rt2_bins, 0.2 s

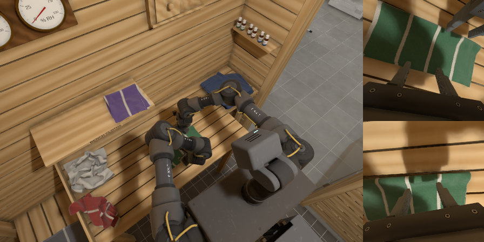R 561 -82 66, 12 4 -99, 24 -97 -2, 58. L 429 -27 65, 50 0 -87, 19 -98 11, 58. Base. Camera 51 262 1189, 44 -30 -85, -54 -84 2

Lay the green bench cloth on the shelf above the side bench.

0 131 151 116 123 142 110 112 136 122 118 142 124 116 112 128 128 128
